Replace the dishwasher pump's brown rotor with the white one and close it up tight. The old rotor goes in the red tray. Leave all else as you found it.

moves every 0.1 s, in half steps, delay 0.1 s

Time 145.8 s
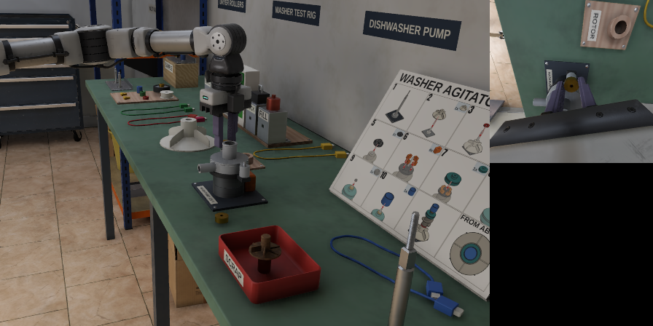C521 R492587509500600500575500566026e411539549

R500500500500500500500
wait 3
R500500500500544500500
R500500500500590500500
R500500500500612500500
R500500500502614501500
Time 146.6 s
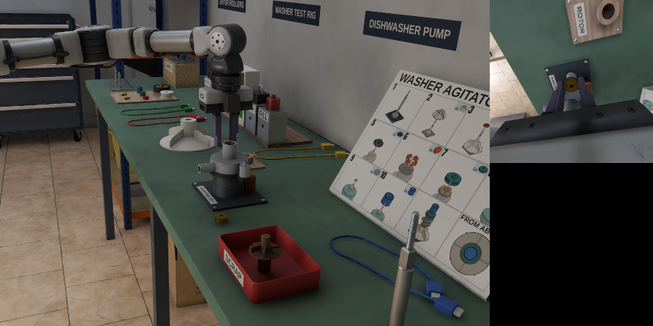C521 R492587509500600500595500531025e411539549

R500500500502614501500
R500500500502614501500e500508500
R500500500502614501500
R500500500502614501500
R500500500502614501500
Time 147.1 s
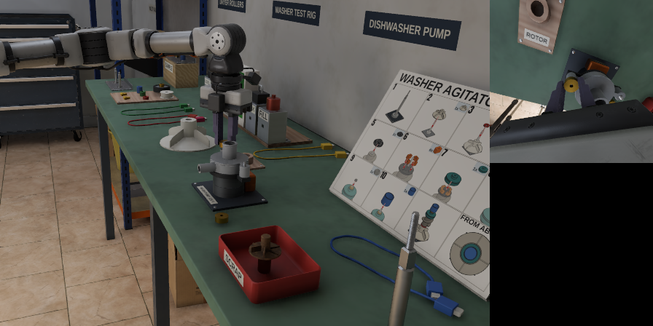C521 R492587509501600499577499436025e411540549

R500500500504614502500
R500500500504614502500
R500500500504614502500
R499500502504614500500
R499500502504614500500e503504497
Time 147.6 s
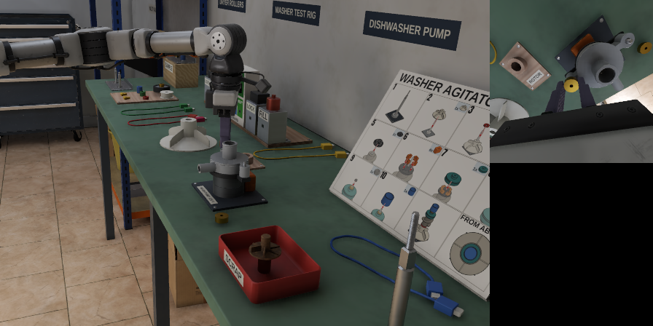C521 R492587509500600499485499401025e411540549

R500500500503614499500
R500500500503614499500
R500500500503614499500
R500500500503614499500
R500500500503614499500
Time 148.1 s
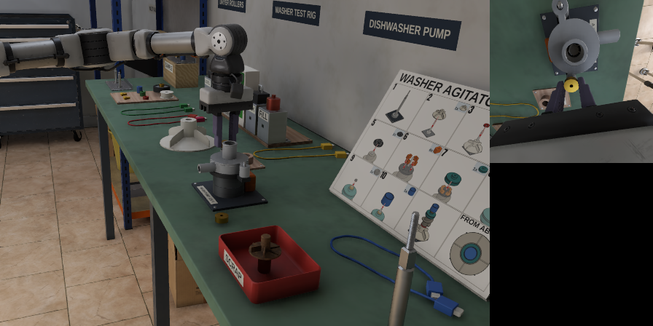C521 R492587509499600499408499461025e411541549

R500500500503614499500
R500500500501614498500
R500500500501614498500
R500500500501614498500e498508504
R500500500500614500500
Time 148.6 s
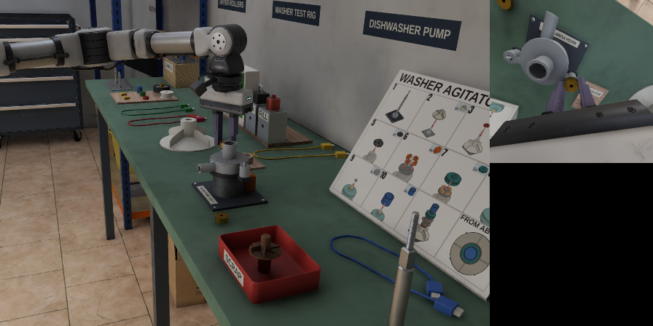C521 R492587509500600500418500558025e411540549

R500500500500614500500
R500500500500614500500
R500500500502612501500
R500500500502606501512
R500500500502576501500
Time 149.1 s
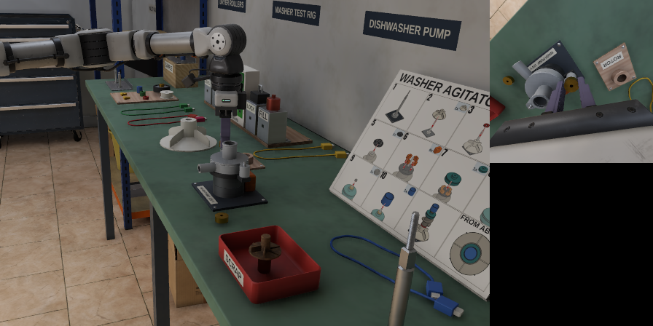C521 R492587509500600500505500600025e411541549

R500500500502540501500
R500500500500514500500
hold
hold
hold
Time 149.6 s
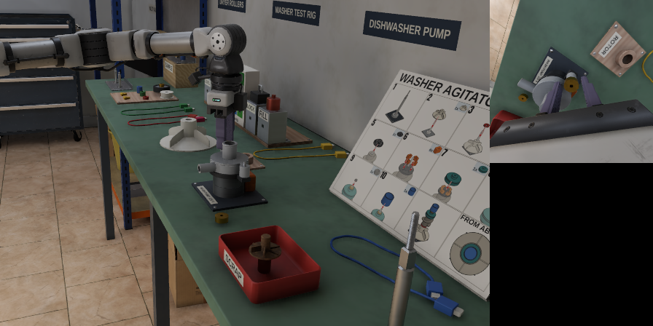C521 R492587509500600500532500595037e411541549

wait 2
R500500500500456500500
R500500500500410500500
R500500500500388500500
R500500500500386500500e497506501
R500500500500386500500
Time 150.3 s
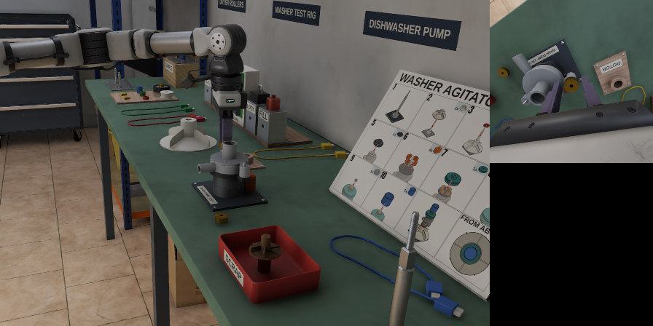C521 R492587509500600500472500596037e411541549

R500500500500386500500
R502498501499386497500
R500500500499386497500
R499500502498386499500
R500500500500386500500
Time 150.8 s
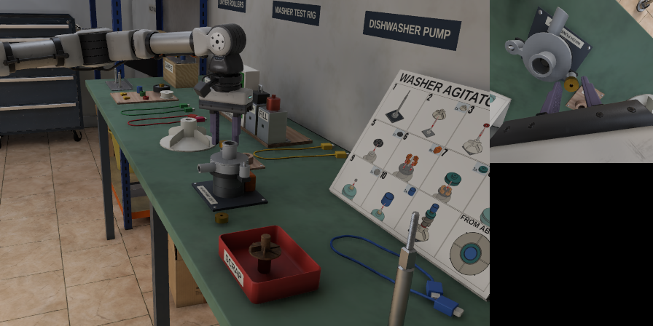C521 R492587509500600500403500526037e411541549

R500500500500386500500
R500500500498386499500
R500500500498386499500e497506503
R500500500500388500500
R501502498500388500500
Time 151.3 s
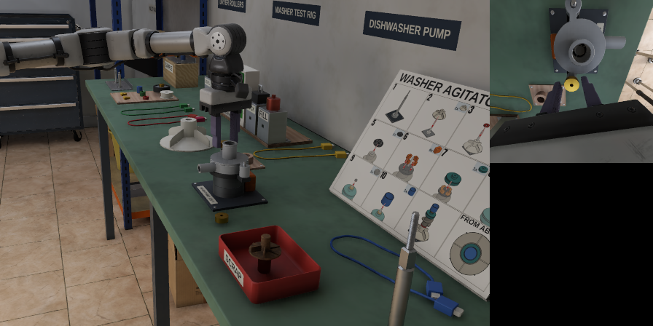C521 R492587509500600500427500431037e411541549

R500500500500386500500
R499500502499386497500
R499500502499386497500
R500500500500386500500
R501500498500386500500
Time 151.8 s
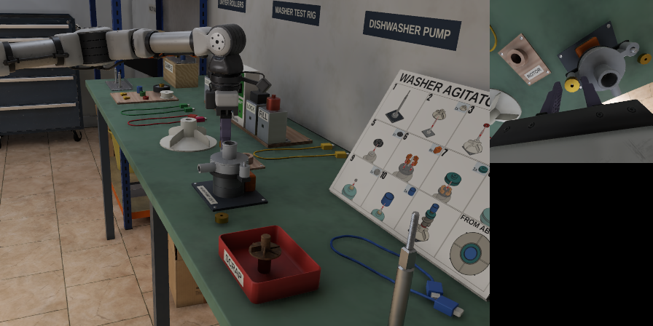C521 R492587509500600500520500402037e411540549

R501500498500386500500
R500500500498386499500e499506502
R500500500498386499500
R500500500501386498500
R500500500500386500500
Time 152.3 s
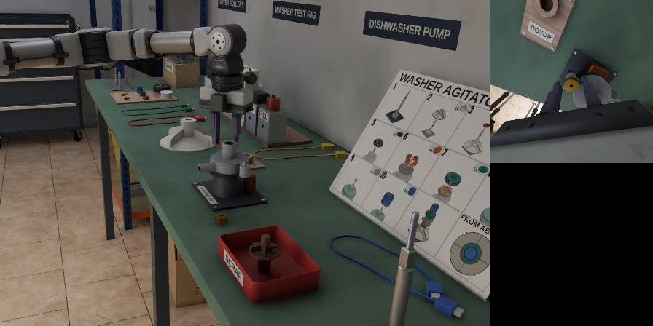C521 R492587509500600500594500466037e411540549

R500500500498388499500
R500500500498388499500
R500500500500392500462
R500500500500424500500
R500500500500462500500
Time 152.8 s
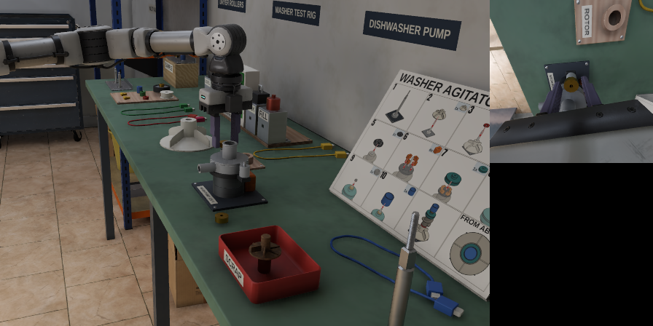C521 R492587509500600500581500558037e411539549

R500500500500486500500
hold
hold
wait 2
R500500500500546500500
R500500500500590500500
